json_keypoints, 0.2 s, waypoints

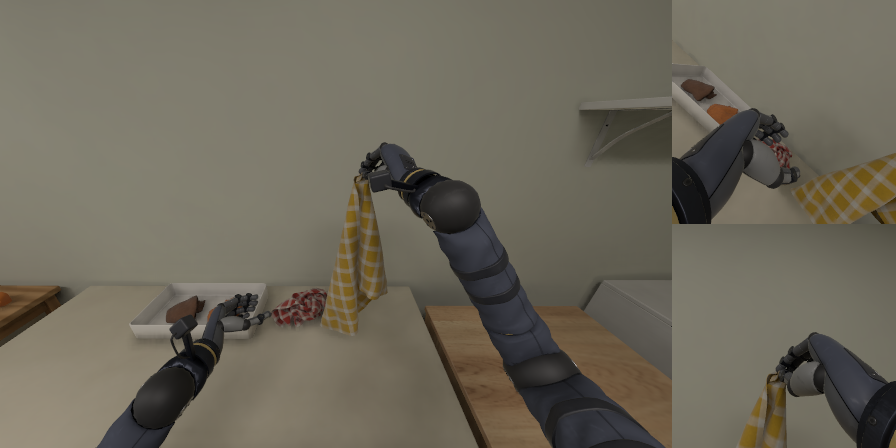R 632 -64 1400, 76 46 -47, 57 -10 82, 0, tips 13 50 120, 20 56 125, 3 57 126, -13 51 122, -27 53 110. L 546 186 1100, 66 -71 -24, -73 -68 0, 50, tips 15 -14 125, 21 -79 126, 4 -79 126, -13 -80 122, -28 -82 110. Base. Head 0 25. Camera 142 0 1510, 91 0 -42, 0 -100 0
{"right": {"points": [541.4, -118.6, 1456.1, 626.4, -63.0, 1391.5, 637.7, -65.0, 1407.8], "thumb": [13.2, 49.9, 120.4], "index": [20.3, 56.2, 125.1], "middle": [3.0, 57.0, 125.5], "ring": [-12.5, 50.7, 121.5], "little": [-27.5, 53.3, 109.6]}, "left": {"points": [466.3, 271.0, 1129.6, 520.1, 162.1, 1100.2, 571.2, 209.7, 1100.3], "thumb": [15.1, -14.0, 124.9], "index": [21.3, -79.0, 125.5], "middle": [3.7, -78.8, 125.8], "ring": [-13.0, -80.2, 121.6], "little": [-27.9, -81.6, 109.7]}, "base": [0.0, 0.0, 0.000], "head": [-0.001, 0.438]}

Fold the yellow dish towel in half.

{"right": {"points": [538.6, -119.2, 1458.2, 624.1, -63.9, 1393.9, 636.1, -68.1, 1409.3], "thumb": [19.9, 75.9, 104.4], "index": [19.6, 35.6, 114.8], "middle": [4.5, 45.6, 119.9], "ring": [-12.5, 51.6, 121.5], "little": [-27.5, 53.2, 109.6]}, "left": {"points": [466.3, 270.7, 1129.7, 520.0, 161.8, 1100.3, 571.2, 209.5, 1100.5], "thumb": [15.3, -14.5, 124.9], "index": [21.2, -78.3, 125.6], "middle": [3.8, -78.5, 125.7], "ring": [-13.0, -79.8, 121.6], "little": [-27.8, -81.7, 109.6]}, "base": [-0.1, 0.0, 0.000], "head": [-0.001, 0.453]}
